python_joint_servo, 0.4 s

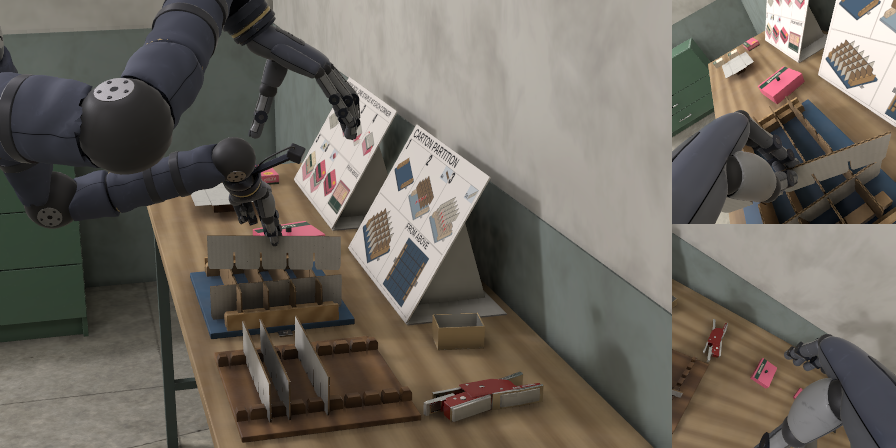R joints 87 27 -66 104 -123 101 -113, 558 -69 463, 0 0 -100, 100 0 0, 96, tips 15 -12 123, 21 106 124, 4 106 125, -13 107 122, -28 104 102. L joints 13 23 -4 95 -19 -94 93, 521 452 143, 26 8 -96, 2 -100 -8, 0, tips 15 -40 125, 24 -52 126, 6 -53 125, -10 -42 56, -22 -42 51. Torso joints 854. Base. Camera 509 -1454 789, 6 95 -31, 100 -7 -1
right.servo_j([1.521, 0.472, -1.151, 1.823, -2.154, 1.760, -1.980])
right.gripper.move(0.096)
right.move_thumb(0.015, -0.012, 0.123)
right.move_index(0.021, 0.106, 0.124)
right.move_middle(0.004, 0.106, 0.125)
right.move_ring(-0.013, 0.107, 0.122)
right.move_little(-0.028, 0.104, 0.102)
left.servo_j([0.220, 0.403, -0.062, 1.658, -0.324, -1.642, 1.631])
left.gripper.move(0.000)
left.move_thumb(0.015, -0.040, 0.125)
left.move_index(0.024, -0.052, 0.126)
left.move_middle(0.006, -0.053, 0.125)
left.move_ring(-0.010, -0.042, 0.056)
left.move_little(-0.022, -0.042, 0.051)
torso.move(0.854)
base.move(0.000, 0.000, 0.000)

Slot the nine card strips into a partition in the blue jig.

right.servo_j([1.522, 0.472, -1.151, 1.823, -2.153, 1.761, -1.980])
left.servo_j([0.268, 0.389, -0.022, 1.576, -0.376, -1.694, 1.701])
left.move_thumb(0.017, -0.058, 0.117)
left.move_index(0.021, -0.041, 0.122)
left.move_middle(0.005, -0.045, 0.121)
left.move_little(-0.021, -0.041, 0.051)
